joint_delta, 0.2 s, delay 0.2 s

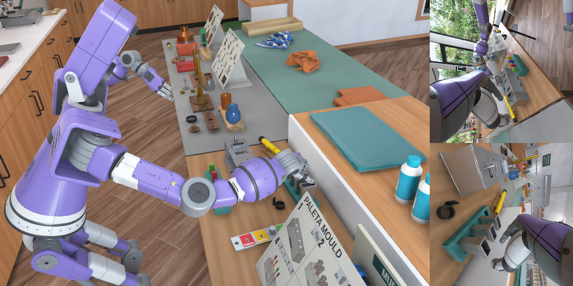R joints 84 36 -43 57 87 -49 -100, 728 -264 136, 68 -11 -72, 16 99 -1, 24, tips 15 19 124, 15 73 126, 6 44 75, -10 40 66. L joints 8 71 41 129 105 -67 -74, 416 292 293, 64 0 -77, 0 100 0, 20, tips 15 -23 124, 15 -71 125, 7 -43 74, -10 -40 66. Torso joints 410. Base. Camera 104 -1106 926, 28 80 -53, 92 -38 -8

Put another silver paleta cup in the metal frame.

R490495504493503508488501t500500500i500500500m500500500r500500500 L500500499500500500500499t500500500i500500500m500500500r500500500 B500500500
